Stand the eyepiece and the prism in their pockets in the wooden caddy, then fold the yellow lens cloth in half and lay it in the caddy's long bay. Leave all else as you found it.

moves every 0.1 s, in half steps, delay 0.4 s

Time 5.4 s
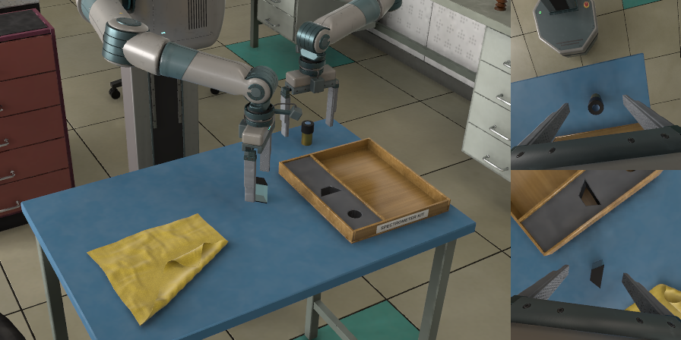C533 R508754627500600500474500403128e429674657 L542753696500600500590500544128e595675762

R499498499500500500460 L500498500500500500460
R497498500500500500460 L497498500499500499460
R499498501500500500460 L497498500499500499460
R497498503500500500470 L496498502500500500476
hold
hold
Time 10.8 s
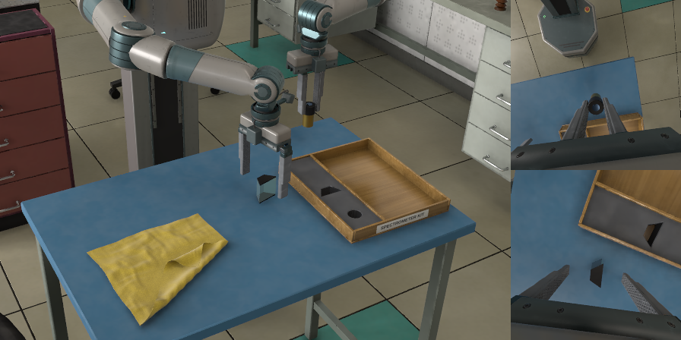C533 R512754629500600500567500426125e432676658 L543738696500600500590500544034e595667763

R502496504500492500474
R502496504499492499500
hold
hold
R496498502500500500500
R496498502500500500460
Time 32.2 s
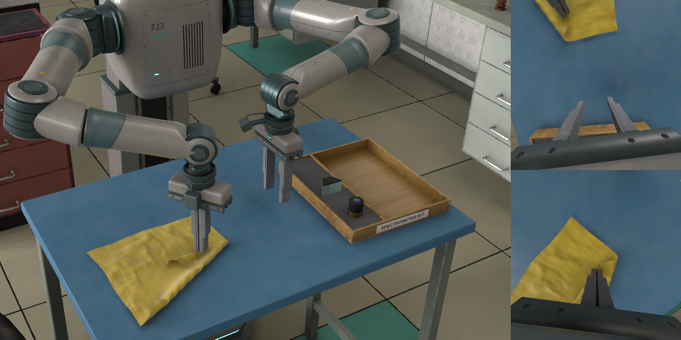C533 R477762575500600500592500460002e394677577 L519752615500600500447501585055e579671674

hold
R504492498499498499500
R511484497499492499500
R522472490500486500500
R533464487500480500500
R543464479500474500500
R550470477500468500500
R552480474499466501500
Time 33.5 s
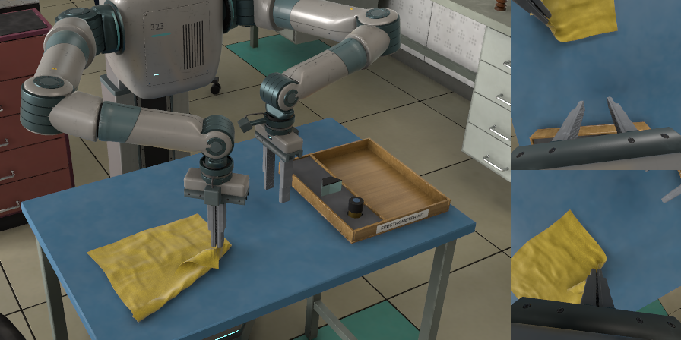C533 R487754569500600500598500482002e404674578 L519752615500600500447501585055e579671674

R530520487500480500500
R521512492500486500500
hold
hold
hold
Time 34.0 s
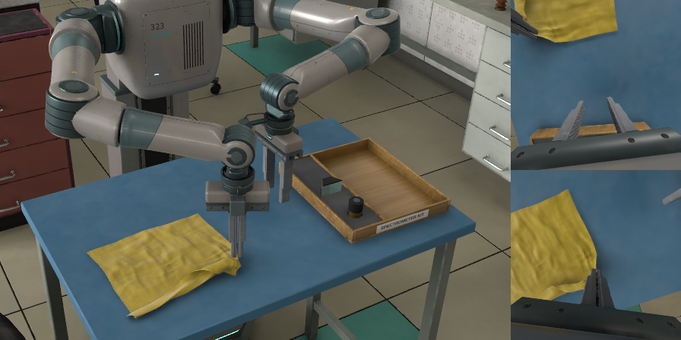C533 R498758564500600500600500505002e415677579 L519752615500600500447501585055e579671674

hold
hold
hold
R499498501
hold
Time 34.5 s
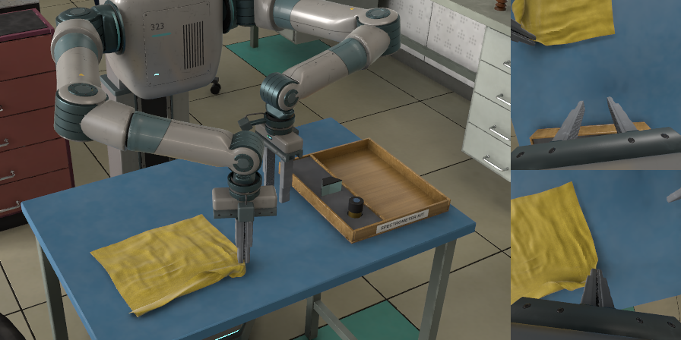C533 R501760563500600500599500511002e418679580 L519752615500600500447501585055e579671674

hold
R499498501500500500518
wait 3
R499492504
R499482504
R494466500499502499500
R484452497499506499500
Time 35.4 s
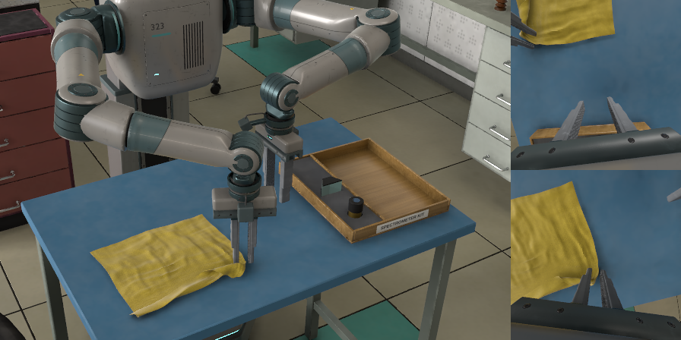C533 R500760562500600500599500511020e418679580 L519752615500600500447501585055e579671674

R467452492500516500506
R445468486500528500500e457478494
R430486483500538500504
R422496479500542500500 L499498501
R421498480500542500504
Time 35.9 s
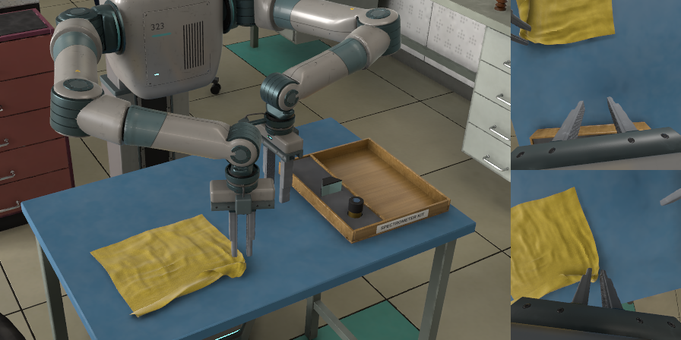C533 R500755562500600500600500509020e416676579 L519752615500600500447501585055e579671674

R421500480501542501500
R422498479501542501504 L496498496
R421498478500542500500 L489498488
R419498479500540500504 L474498469
R419500479500542500500 L456498447
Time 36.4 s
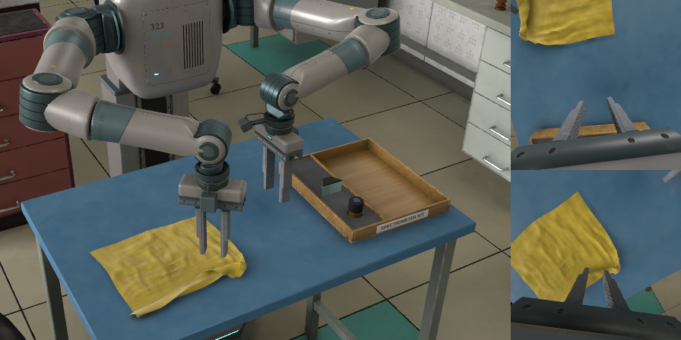C533 R483751558501600499598499479034e402673578 L519752615500600500447501585055e579671674

R421500480500542500505 L439498424
R422500479500542500500e445496507 L428498409
R422498479500540500504 L422498404
R422496479500540500500 L421498403
R425498482500540500503 L424498405
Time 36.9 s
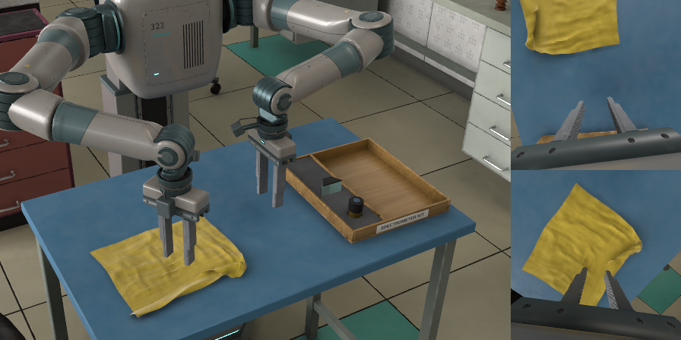C533 R465751552501600500585499448047e386673578 L514751607500600500447500585055e574671669

R431498484501538501500 L430498411
R445498486501530501500 L443498425
R463498491499522501500 L460498448
R479498497499512501500 L478496470
hold
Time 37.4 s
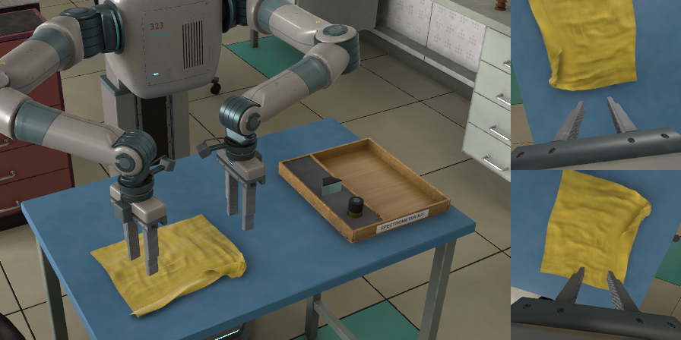C533 R447751547501600500564499423054e371672581 L497752585500600501447500585055e552674652

hold
L500498503
hold
hold
hold
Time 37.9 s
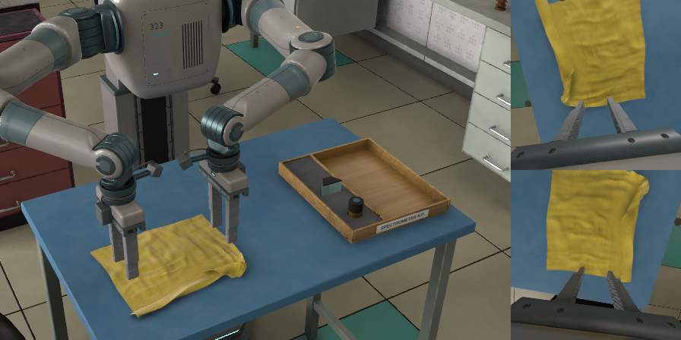C533 R441752545500600500554500416054e365673582 L490752576500600500447500585055e538675646

hold
hold
hold
R503496503
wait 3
R502506504 L500506503500498500500
R502518507 L499518504
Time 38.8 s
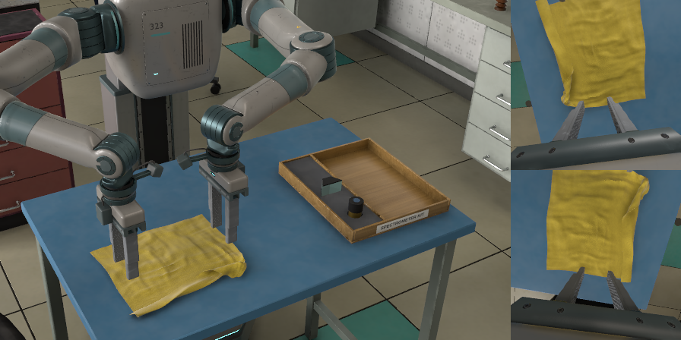C533 R441752545500600500554500416054e365673582 L489752576500600500447501585055e538675646

R505536510 L498536506
R506548508 L498548506
R505546507 L499548504
R502536504 L502536504
R500522503 L502524504
R500516503 L502516504
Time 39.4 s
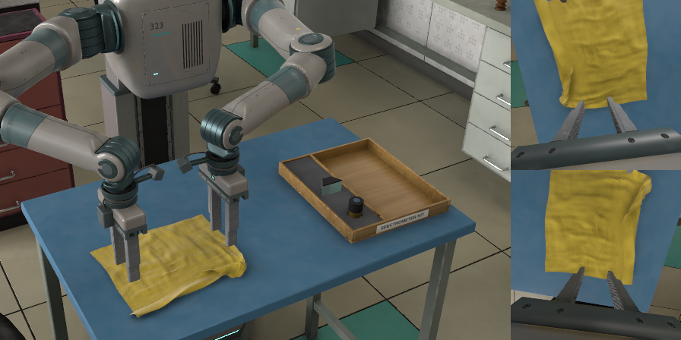C533 R441755545500600500554500416054e365674582 L489755576500600500446500584055e538677645

R500508503 L500508503
R501502501500500500490 L500502503500498500489
hold
R499502501500500500490 L503502503500500500490
R497502500500500500490 L504502504
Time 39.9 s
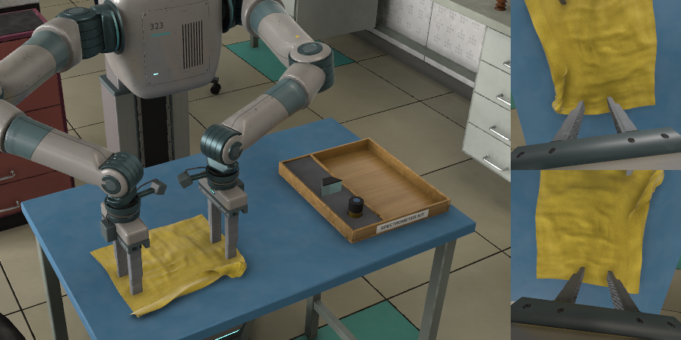C533 R442763546500600500554500416054e366678582 L489763576500600500446500584055e538682645

R497502500500500500490 L504502504500500500490
R497502500500500500490 L506502505500500500490
R496502499500500500490 L504502504500500500490
R496502499500500500490 L506502505500500500490
R496502499500500500490 L506502505500500500492
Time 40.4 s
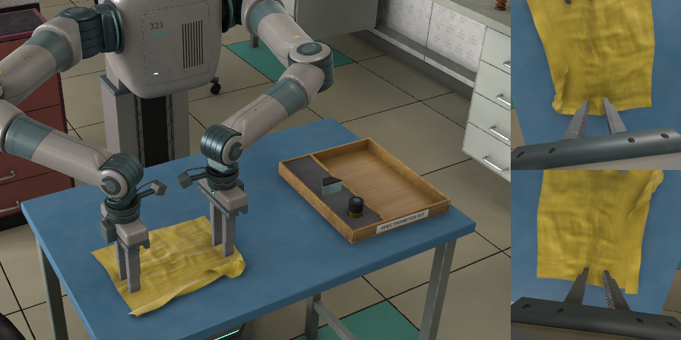C533 R442763546500600500554500416035e366678582 L489763576500600500446500584034e538682645

R496502499500500500492 L506502505500500500492
R496502499499500501492 L507504504
R496502499499500501495 L507504504501500499495
hold
R497502500
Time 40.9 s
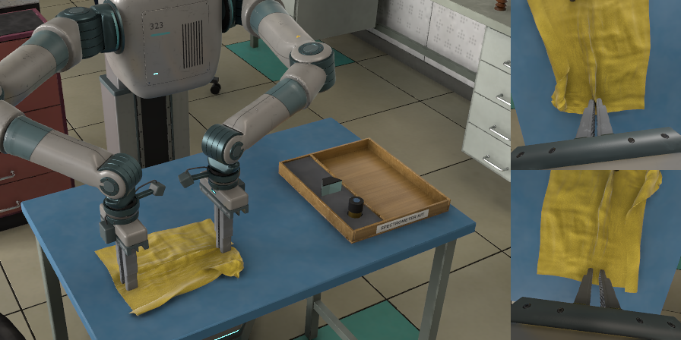C533 R441763545500600500554500416015e366678582 L489763577500600500446500584005e538682646

hold
hold
R500496503500502500533
R502490504500502500540
R506484505500500500540
R506482505500500500526e507488498
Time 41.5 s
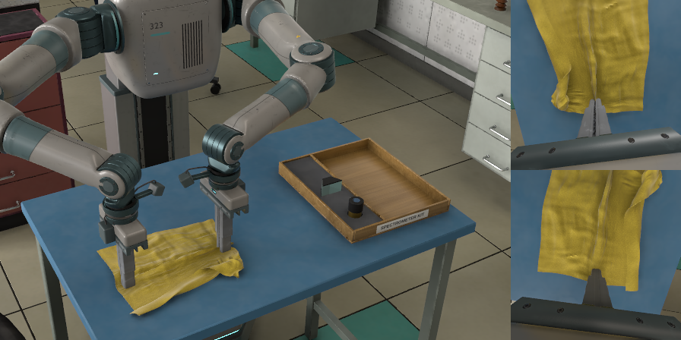C533 R441763545500600500554500416000e366678582 L489763577500600500446500584002e538682646

R506492505
R503506505
R502518504
R501520501
R501512501
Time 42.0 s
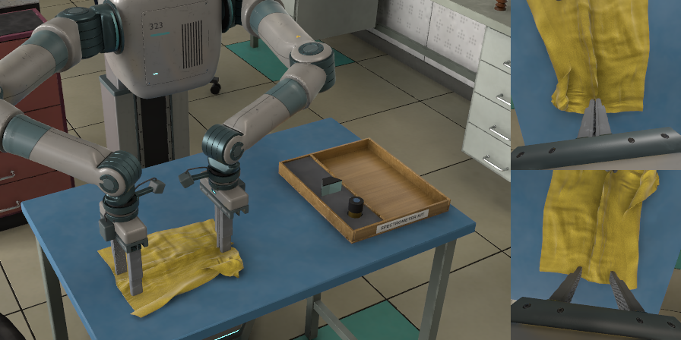C533 R441761546500600500554500416066e366677582 L489763577500600500446500584002e539682646

R501508501499500501490
R500508500
R500508500499500499490
R497508500499500499490
R497508500500500500490
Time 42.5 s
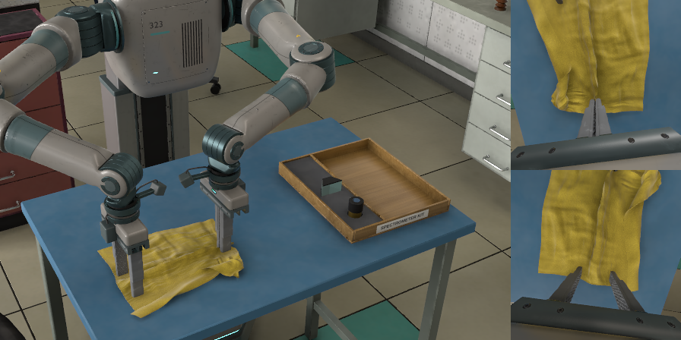C533 R442763546500600500553500415066e366678582 L490763577500600500446500584002e539682646

R497508497500500500490
R497508497499500499490
R497508497499500499490
R496508499500500500490
R494508498500500500490
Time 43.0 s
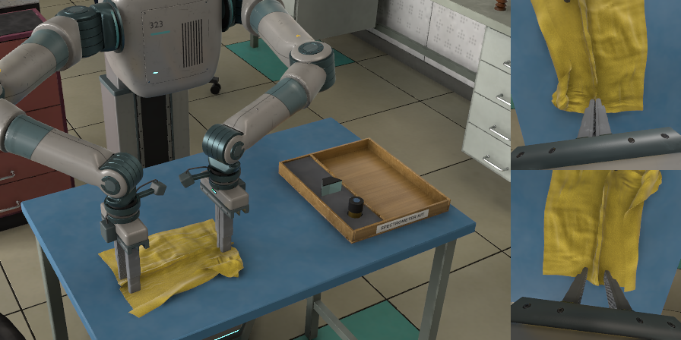C533 R441763546500600500554500416039e366678582 L490763577500600500446500584002e538682646

R496508496499500501490
R494508498499500501491
R494508498499500501494
R494508498499500499494
R494508498500500500495
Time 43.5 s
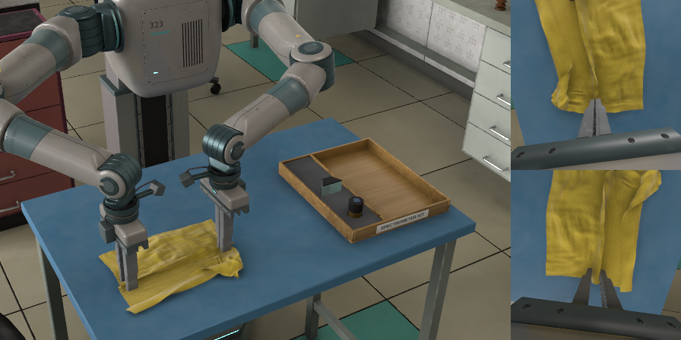C533 R441763546500600500554500416019e366678582 L490763577500600500446500584002e538682646

R494508498499500501495
R494508498499500501495
hold
L506502502
R494498498 L506492502
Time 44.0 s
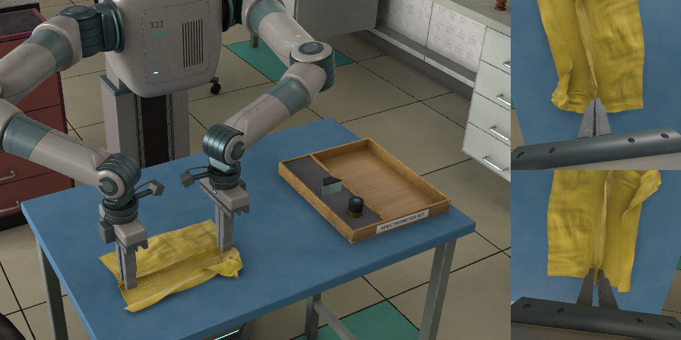C533 R441763545501600500554500416010e366678582 L490763577500600500446500584002e538682646

R494484498 L504478504
R496462499 L503458503
R499438501 L503438505
R499412504 L503412505
R499392504 L503392505
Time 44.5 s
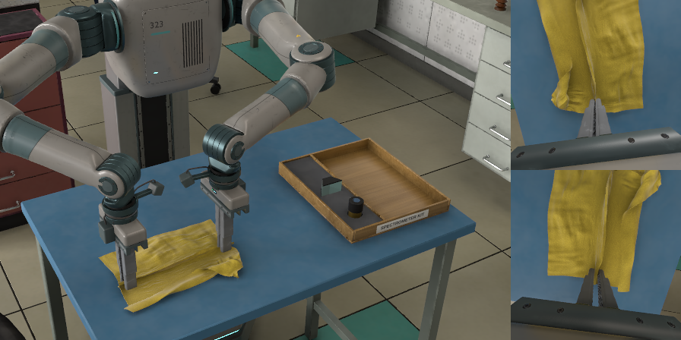C533 R441763545501600500554499416010e365678582 L490763577500600500446500584002e538682646

R497378503e506448502 L503378505
R499370501e506440505 L502374504
R499368501 L502372504
R499368501 L502374504
R499376501 L502380504
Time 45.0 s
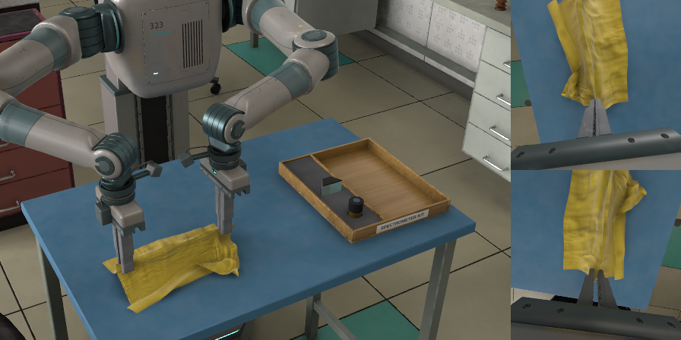C533 R440749545501600500554499416009e364672583 L490748576500600500446500584002e540673646

R500388503 L502392504
R500414503 L502418504
R497440503 L502444504
R499466501 L502472504
L502488504
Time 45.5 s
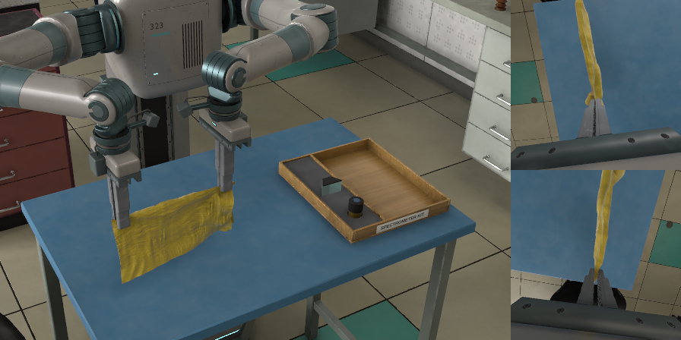C533 R440721545501600500554499416009e364660584 L490720577500600500446500584002e538658648

hold
hold
hold
hold
hold
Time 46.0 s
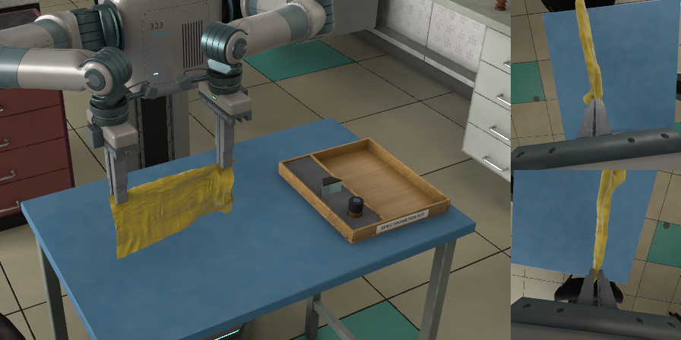C533 R440709545501600500554500416009e366655585 L490708577500600500446500584002e535651649

hold
hold
hold
hold
hold
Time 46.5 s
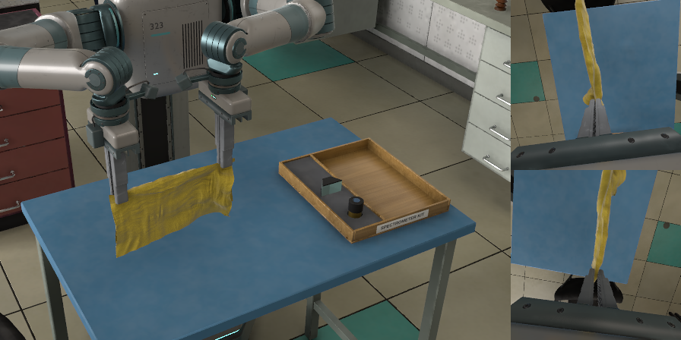C533 R441709545501600500554500416009e366655585 L490708577500600500446500584002e535651649

hold
hold
hold
hold
hold
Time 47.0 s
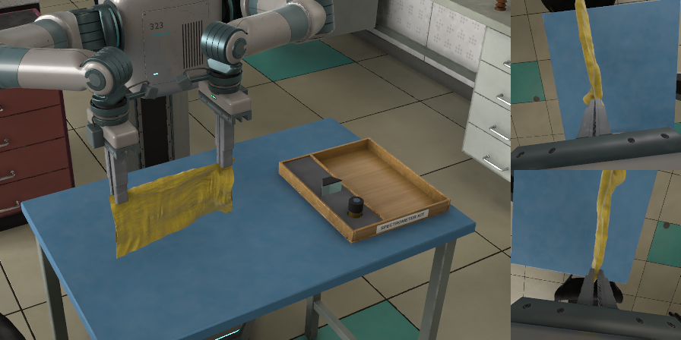C533 R441709545501600500554500416009e366655585 L490708577500600500446500584002e535651649

hold
hold
hold
hold
B500500501
B500501507
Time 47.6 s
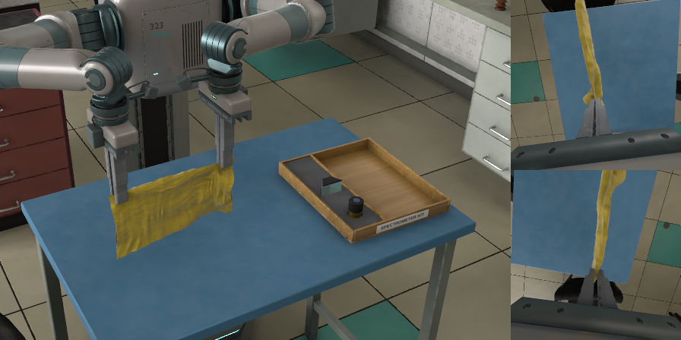C533 R441709545501600500554500416009e366655585 L490708577500600500446500584002e535651649

B501501518
B502502529
B502503539
B502504549
B503504558
B503504564
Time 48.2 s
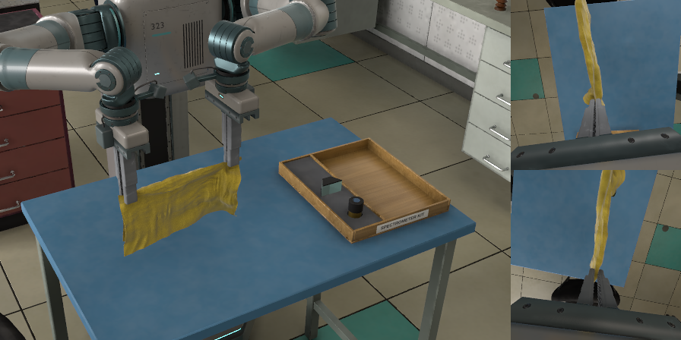C533 R447709545501600500557499418009e370655583 L495708579500600500443500582002e538651651

B503505570
B503506575
B503506578
B503506578
B504506578
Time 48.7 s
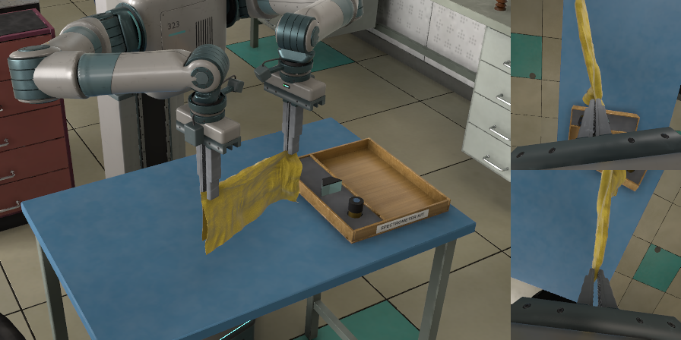C533 R489709551501600500573500432009e402655573 L529708594500600500427500568002e554651672

B504505576
B503505572
B503505566
B503504559
B502504552
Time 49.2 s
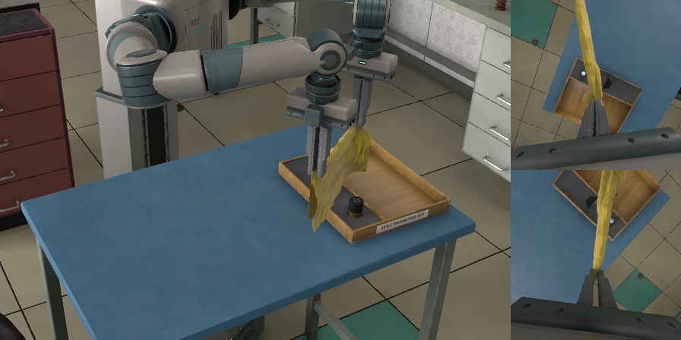C533 R543709574500600500590500456009e453655569 L569708627500600500410500544002e569651708

B501503543
B501502532
B501501522
B501501511
hold
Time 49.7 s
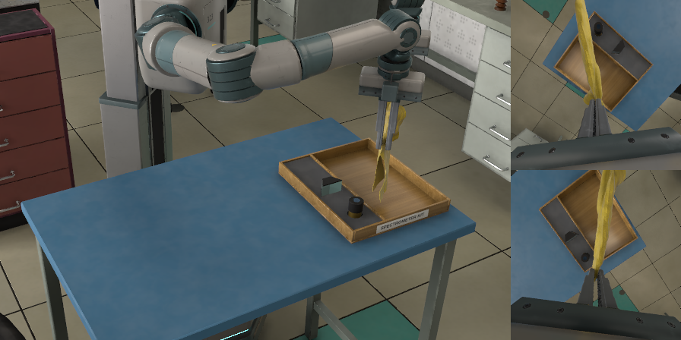C533 R578709601500600500597500478009e494655577 L592708659500600500403500523002e574651740

hold
hold
hold
hold
L499498504
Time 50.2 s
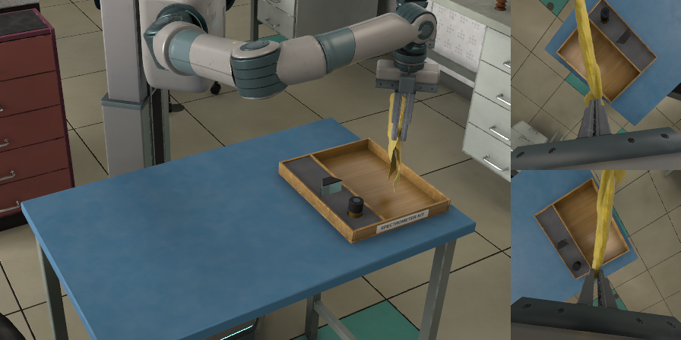C533 R586709609500600500599500483009e506655581 L596708667500600500402500517002e574651749

R499498501 L497498503
hold
hold
R502496504500496500500 L496498507500496500500
R507498507500492500500 L494500510500492500500
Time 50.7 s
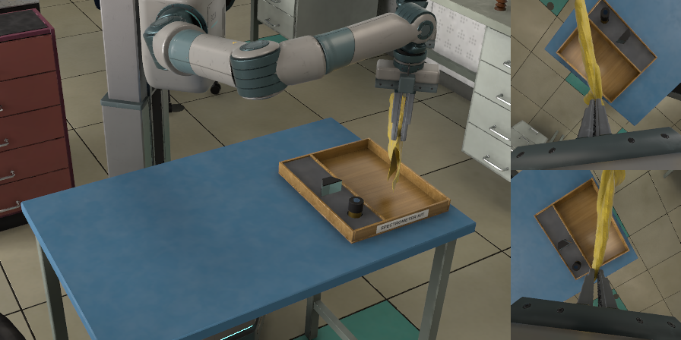C533 R586709609500600500599500483009e506655581 L596708667500600500402500517002e574651749

R520498510500486500500 L491500516500486500500
R532500515500478500500 L487500521500478500500
R545500521499470499500 L482500527500470500500
R554500527499462499500 L476502530500462500500
R560500532499458499500 L473504530500458500500
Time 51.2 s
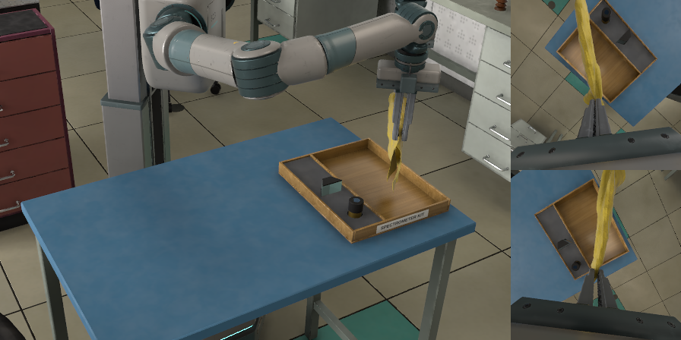C533 R587709610500600500599500486009e506655582 L595708668500600500401500514002e574651750

R563502535499456499500 L472504529500456500500
R562504536499456499500 L472506523501456501500
R559506536499456499500 L471508517501456501500
R553508537499458499500 L469510510501456501500
R547514534499460499500 L472516507500460500500
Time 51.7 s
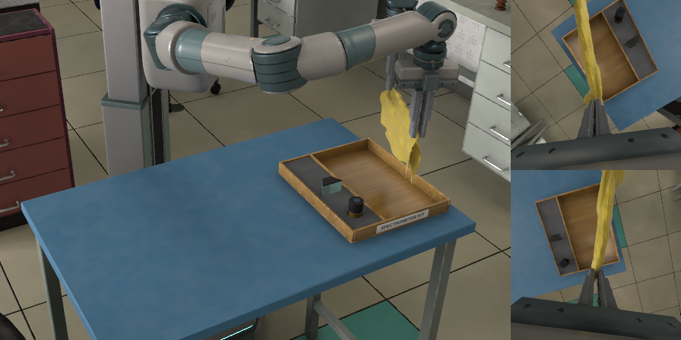C533 R598709615500600501599500513008e516655588 L591709673500600500401500488002e576650756

R536532532499472499500 L484532509500472500500
R524550527 L497554516
R512568516 L501572514
R502576504501500499500 L499578507499498501500
R488572495501500499500e495534485 L487572496
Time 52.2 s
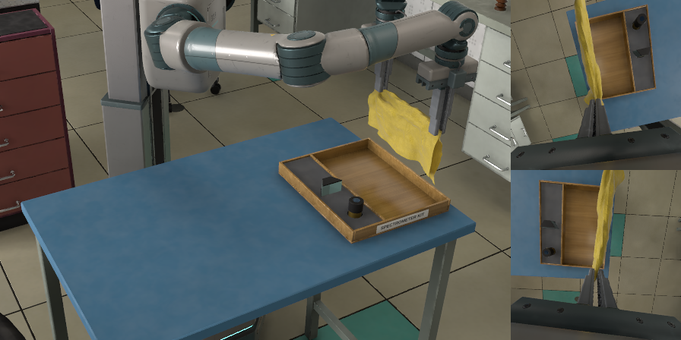C533 R611712623500600500589500545008e528656599 L585712675500600500410500456002e577649760

R475564489 L475566491
R462558482 L462560485
R453554477 L454556480
R446556473 L448556475
R442558469 L442558472
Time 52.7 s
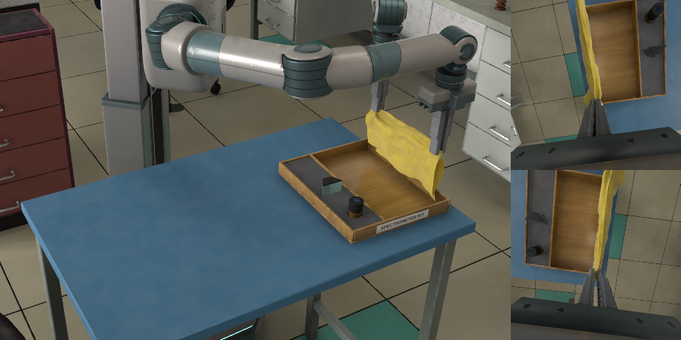C533 R613728625500600501588500548008e531664599 L585728676500600500412500452002e579657762

R439558470 L440560471
R437558468 L437560471
R437558471 L437560471
R437558468 L437558471
R440554471 L439556472
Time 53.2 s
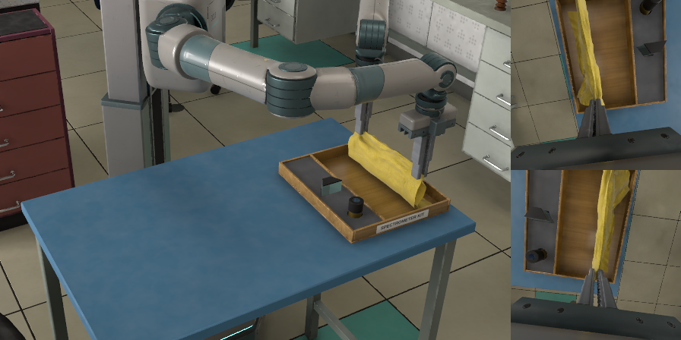C533 R602742619501600501588499548008e522670590 L574742670500600500412500452002e579664756

R446548473 L445550475
R459538480 L458538481
R469524486 L471526488
R483512493
hold
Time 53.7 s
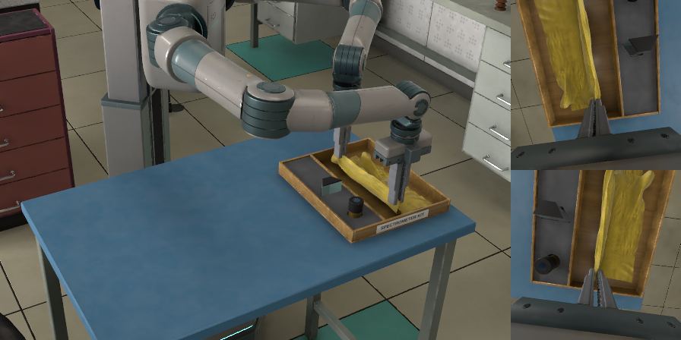C533 R589755612501600501588499548008e511676581 L561755663500600500412500452002e577671747

L496502502
hold
R499496499
hold
hold
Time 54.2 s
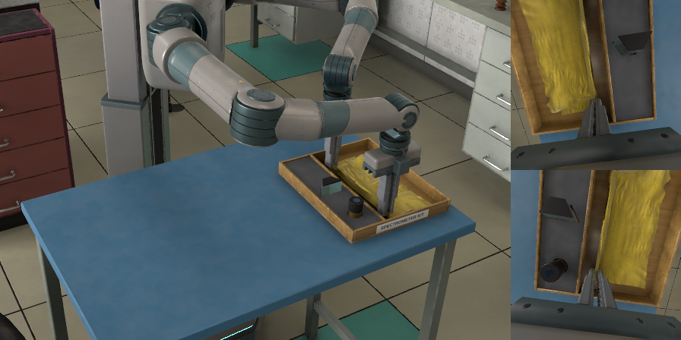C533 R584760610500600501588499548008e505679578 L556759661500600500412500452002e575675743

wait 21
L499498501
hold
hold
hold
L499498501
hold
hold
hold
R500496500500500500513 L497498503500500500514
hold
R499496501
hold
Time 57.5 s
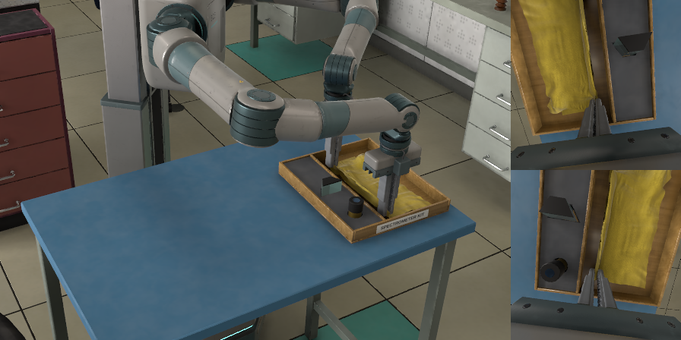C533 R584760609500600501588499548008e505679578 L557759661500600500412500452002e575675743

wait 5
R497488503 L497492503
R497474503 L496480502
R497454503 L495460503
R495436503499500499524 L492438503500500500526
R485420505 L485420505
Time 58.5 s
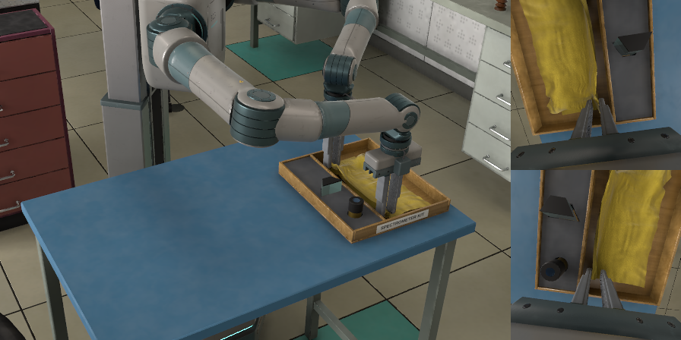C533 R584760609500600501588499548021e505679578 L556759661500600500412500452016e575675743

R472408510500500500539 L472410507500500500540
R461404511 L461406511500500500528
R454406513499500501509 L454408513500500500524
R461424511 L461424511
R471446509e487476496 L471446509
